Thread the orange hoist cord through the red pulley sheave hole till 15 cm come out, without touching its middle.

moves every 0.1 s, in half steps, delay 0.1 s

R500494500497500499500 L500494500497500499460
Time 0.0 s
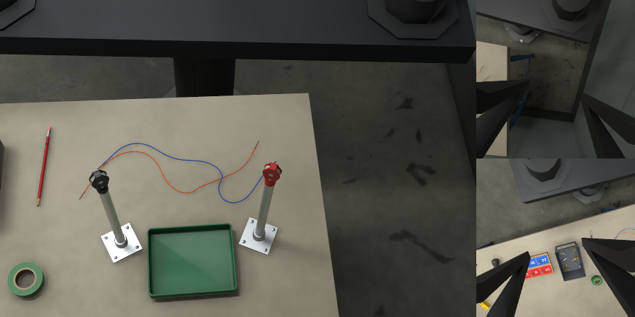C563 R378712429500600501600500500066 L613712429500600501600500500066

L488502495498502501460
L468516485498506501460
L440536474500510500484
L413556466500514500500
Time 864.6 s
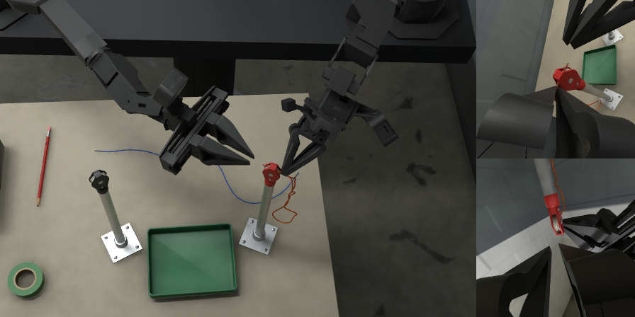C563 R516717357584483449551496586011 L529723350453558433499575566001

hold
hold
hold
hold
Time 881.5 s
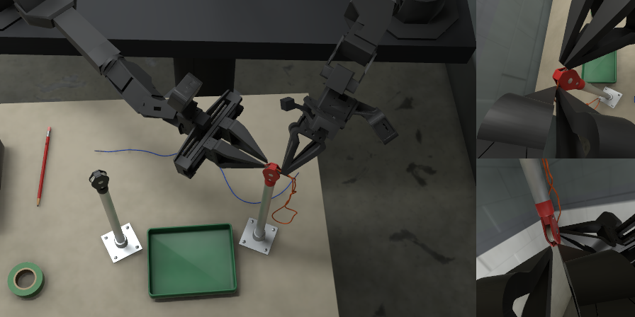C563 R521718356583481448552494585008 L529723350455559433500575566001

hold
hold
hold
hold
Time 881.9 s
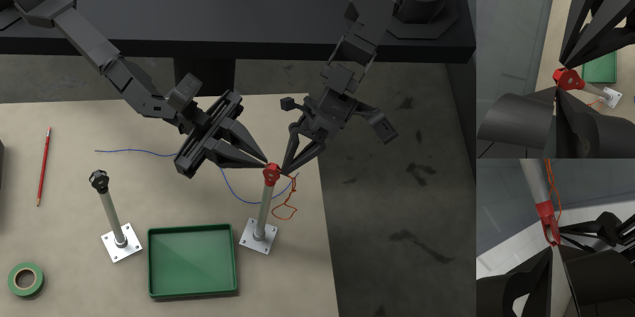C563 R521718356583481448552494585008 L529723350455559433500575566001

hold
hold
hold
hold
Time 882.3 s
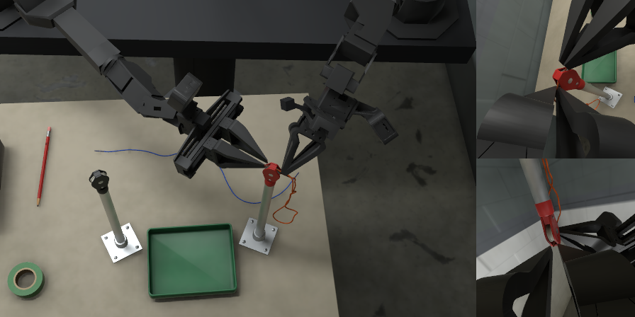C563 R521718356583481448552494585008 L529723350455559433500575566001

hold
L496488505
L496490506500502500500
hold
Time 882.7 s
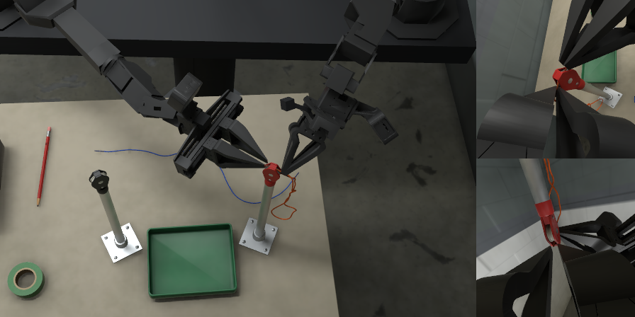C563 R521718356583481448552494585008 L529723350455559433500575566001

hold
hold
hold
hold
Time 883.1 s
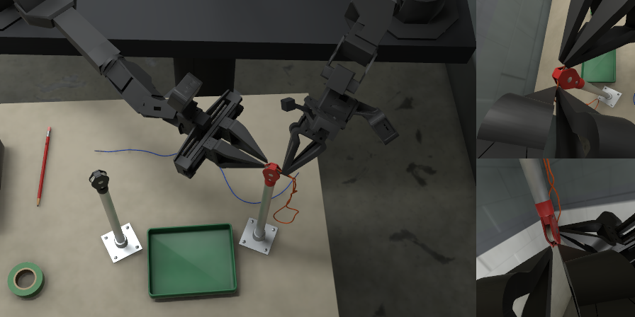C563 R521718356583481448552494585008 L529723350455560434500574567001

hold
R494444510493500495503
R494444510493500495503
R494444510493500495495
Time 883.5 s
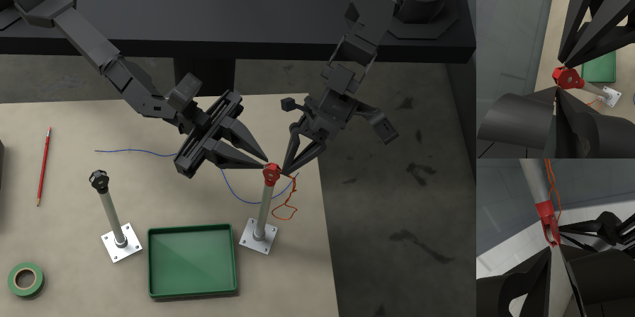C563 R521718356583481448552494585011 L529723350455560434500574567001

hold
R494444510495500494497
hold
R491444509495500494505
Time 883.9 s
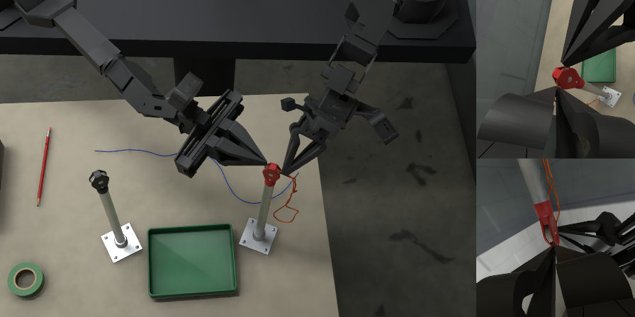C563 R522718356583481448552494585001 L529723350455560434500574567001

hold
hold
R491442509
hold
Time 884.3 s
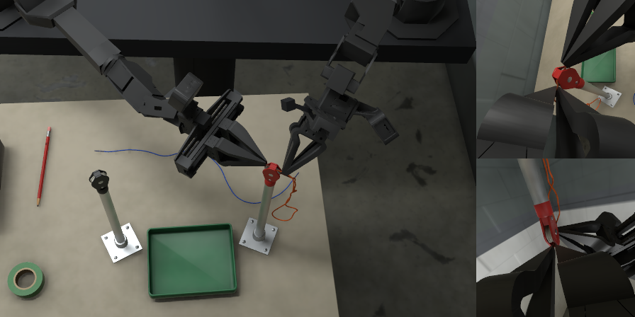C563 R522718356583481448552494585002 L529723350455560434500574567001

hold
hold
L492488506497502499507
hold
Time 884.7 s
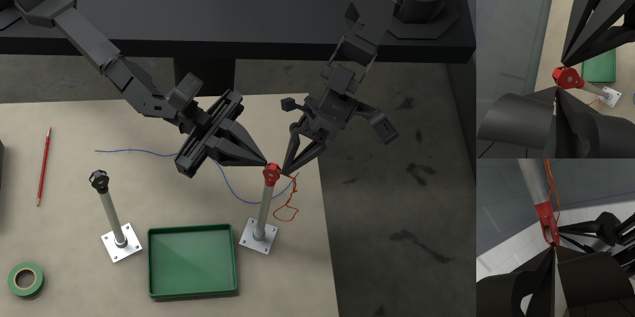C563 R522718356583481448552494585002 L529723350455560434500574567002

L492488506
hold
L490486507
L491482509496502502500
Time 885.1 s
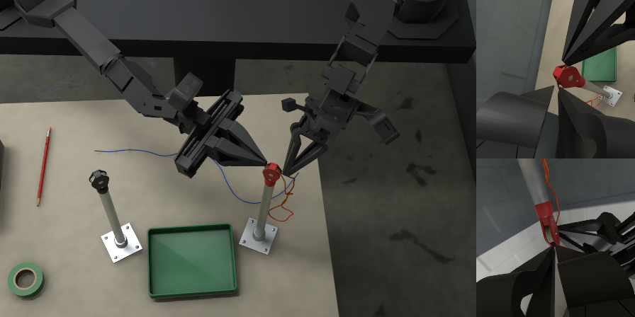C563 R522718356583481448552494585002 L530723350455560433501575567006

L491472509
L495456512493502504500
L501440515492502506500
L513426525490502507500
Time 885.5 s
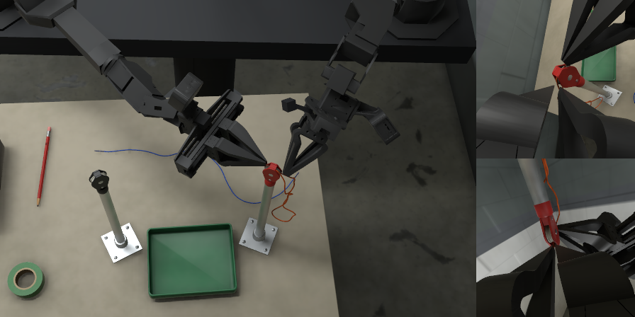C563 R522718356583481448552494585002 L530723350456560434501574567007

L525416536
L539408545489500505500
L548412545
L552420545
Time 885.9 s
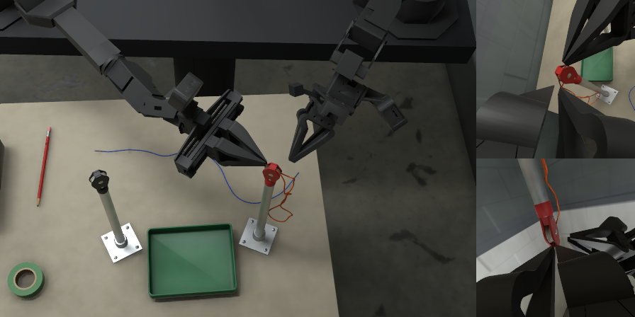C563 R521718356583481448552494585002 L533717355454559433500575566007

L550424544
L545430540
L537436533
L527444527
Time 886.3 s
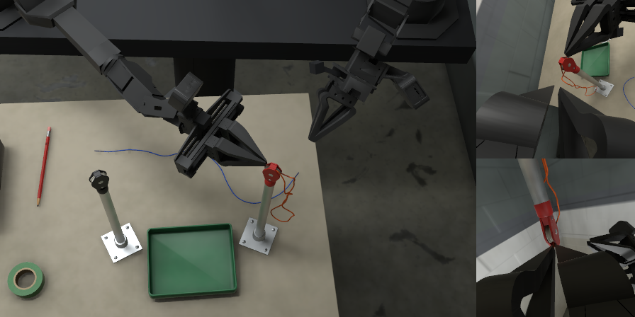C563 R521718356583481448552494585002 L540711360455558433500576565007

L520452521
hold
L511460512
hold
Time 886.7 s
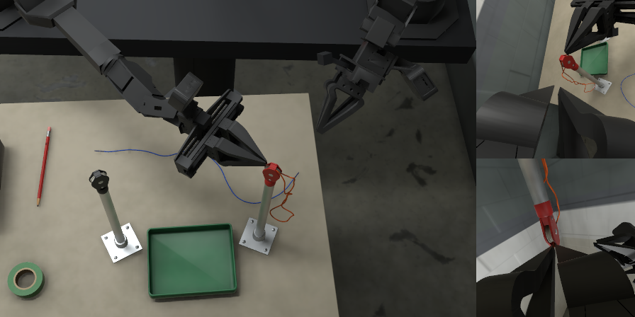C563 R521718356583481448552494585002 L541710361455559433500575566007

hold
R489438510
R488436508
R486434507
R482432509
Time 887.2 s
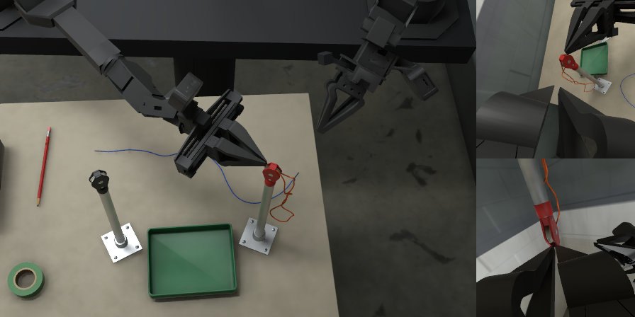C563 R521718356583481448552494585002 L541710361455559433500575566007

R478430509
R473428509
R467426510
R463424512
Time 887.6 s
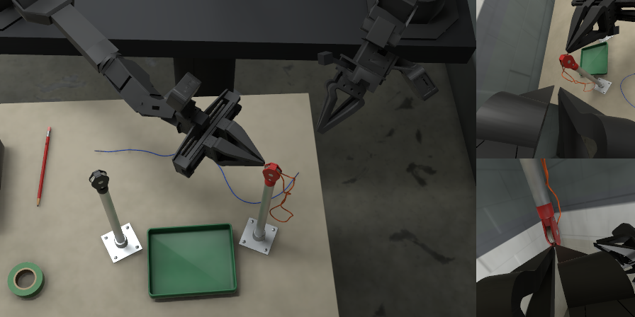C563 R520719357584482448552494585002 L541710361455559433500575566007

R460424514
R459426516494498492500
R461430515
R464430514
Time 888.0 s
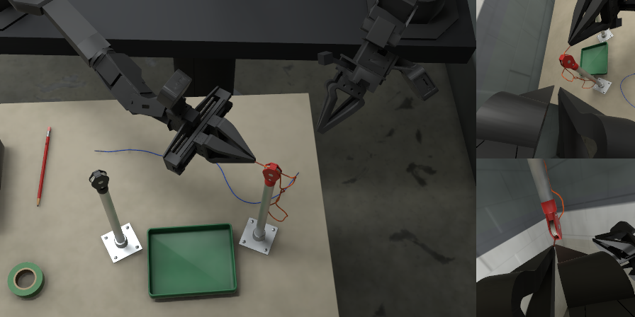C563 R516718358584483449551494586002 L541710361455559433500575566007

hold
hold
hold
R488432511
